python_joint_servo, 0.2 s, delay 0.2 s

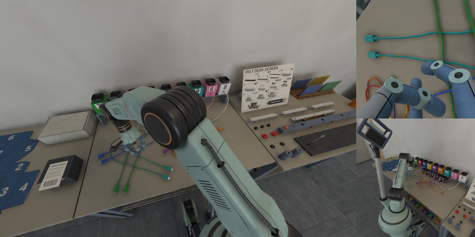R joints -38 38 75 -3 80 17, 369 316 81, -35 -19 -92, 85 35 -39, 26, tips 0 28 102, 15 8 147, -15 9 147. Torso joints 146. Base. Camera 59 192 644, 64 -16 -75, -24 -97 0
arm.servo_j([-0.659, 0.670, 1.313, -0.055, 1.403, 0.293])
arm.gripper.move(0.026)
arm.move_thumb(0.000, 0.028, 0.102)
arm.move_index(0.015, 0.008, 0.147)
arm.move_middle(-0.015, 0.009, 0.147)
torso.move(0.146)
base.move(0.000, 0.000, 0.000)

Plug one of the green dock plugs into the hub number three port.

arm.servo_j([-0.678, 0.563, 1.558, 0.212, 1.145, 0.777])
arm.move_index(0.016, 0.009, 0.147)
arm.move_middle(-0.015, 0.010, 0.147)
